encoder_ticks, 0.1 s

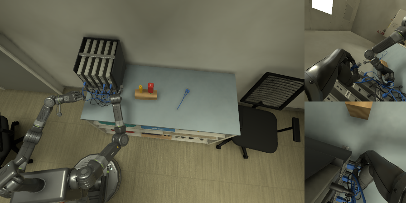R joints 59 35 -17 72 47 -93 128, 664 -353 58, 59 61 -53, -15 -56 -82, 0, tips 16 38 104, 19 53 108, 6 45 63, -10 42 56, -22 42 51. L joints 75 -1 -42 67 104 -48 -74, 579 -201 272, 32 -78 -54, 28 62 -73, 1, tips 18 -34 106, 19 -56 108, 7 -45 63, -10 -43 56, -22 -42 51. Torso joints 194. Base. Camera 83 -616 1354, 35 -5 -93, -12 -99 1
2716,2446,1856,2863,2586,992,3499,0,16,38,104,19,53,108,6,45,63,-10,42,56,-22,42,51,2907,2032,1575,2812,3230,1507,1206,1,18,-34,106,19,-56,108,7,-45,63,-10,-43,56,-22,-42,51,194,0,0,2048

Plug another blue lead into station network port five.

2725,2444,1855,2851,2584,999,3493,0,20,47,100,21,41,100,6,45,62,-10,42,56,-21,41,51,2907,2031,1575,2810,3230,1507,1205,0,19,-46,100,21,-45,101,7,-45,63,-10,-43,55,-21,-42,51,194,0,0,2048
